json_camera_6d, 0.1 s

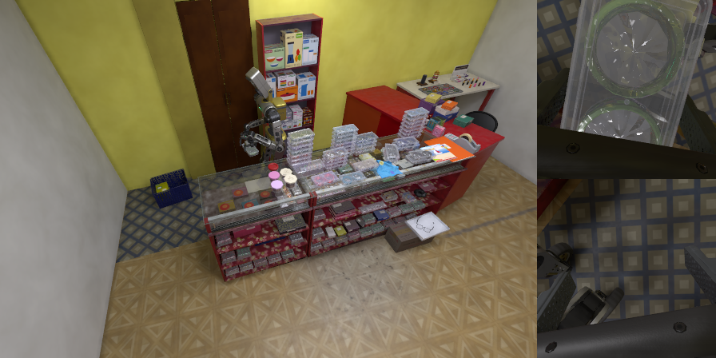R -247 -357 2783, -10 93 35, -94 -20 27, 110. L -184 -305 2564, -12 49 86, 88 -35 32, 100. Base. Camera 2359, -5 -73 -68
{"right": {"position": [-0.247, -0.357, 2.783], "rotation": [-0.322, 0.299, -0.898, -0.942, -0.198, 0.272], "gripper": 0.110}, "left": {"position": [-0.184, -0.305, 2.564], "rotation": [-0.464, -0.796, 0.388, 0.878, -0.355, 0.322], "gripper": 0.100}, "base": [0.000, 0.000, 0.000]}

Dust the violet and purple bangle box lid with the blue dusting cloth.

{"right": {"position": [-0.247, -0.357, 2.783], "rotation": [-0.322, 0.298, -0.898, -0.942, -0.198, 0.272], "gripper": 0.110}, "left": {"position": [-0.184, -0.305, 2.564], "rotation": [-0.464, -0.797, 0.387, 0.878, -0.355, 0.322], "gripper": 0.093}, "base": [0.067, 0.000, 0.003]}
